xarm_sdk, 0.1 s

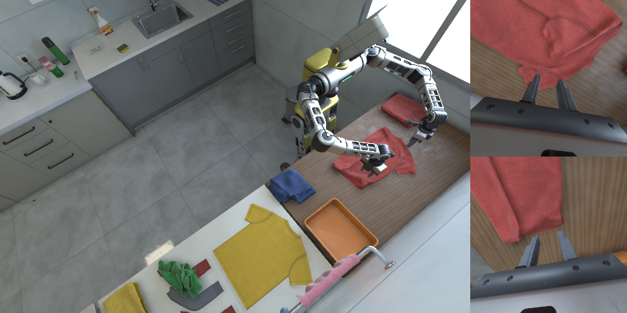R 500 -153 140, 0 0 -100, 100 -4 0, 37. L 523 164 151, -2 -10 -99, -23 97 -9, 33. Base. Camera 647 -925 1345, -48 18 -86, 55 82 -14
right.set_servo_cartesian([500.4, -153.1, 139.8, -180.0, 0.1, 87.6])
right.set_gripper_position(283)
left.set_servo_cartesian([523.3, 163.6, 151.3, -174.6, -2.5, -166.9])
left.set_gripper_position(256)
base.move(0.0, 0.0, 0.0)

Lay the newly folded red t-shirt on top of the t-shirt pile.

right.set_servo_cartesian([502.4, -152.7, 142.8, -180.0, 0.1, 87.1])
left.set_servo_cartesian([533.7, 162.3, 151.3, -175.1, -1.5, -175.4])
